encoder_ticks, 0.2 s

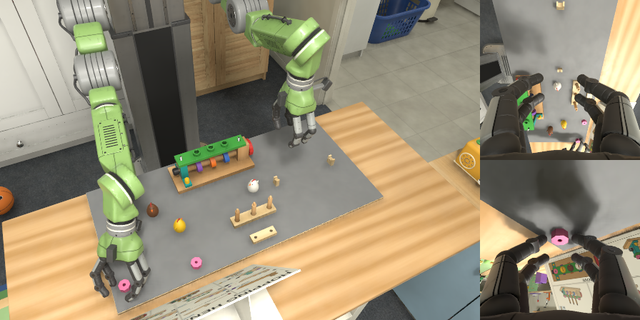R joints 6 28 24 32 1 -67 -36, 711 -331 33, 41 -29 -86, 59 81 0, 37, tips 18 -27 146, 18 26 146, -18 27 146, -18 -27 146. L joints -3 9 67 36 58 -146 -119, 579 171 210, 1 0 -100, 100 -1 1, 52, tips 18 34 146, 18 -34 147, -18 -34 146, -18 34 147. Torso joints 767. Base. Camera 1131 -249 869, -59 30 -75, 43 90 2
2122,2361,2317,2407,2062,1290,1637,37,18,-27,146,18,26,146,-18,27,146,-18,-27,146,2013,2151,2808,2459,2711,392,691,52,18,34,146,18,-34,147,-18,-34,146,-18,34,147,767,0,0,2048

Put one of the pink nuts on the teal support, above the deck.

2122,2363,2314,2404,2060,1291,1637,26,18,-18,146,18,22,146,-18,22,146,-18,-22,146,2013,2152,2808,2459,2711,392,691,52,18,34,146,18,-34,147,-18,-34,146,-18,35,147,767,0,0,2048
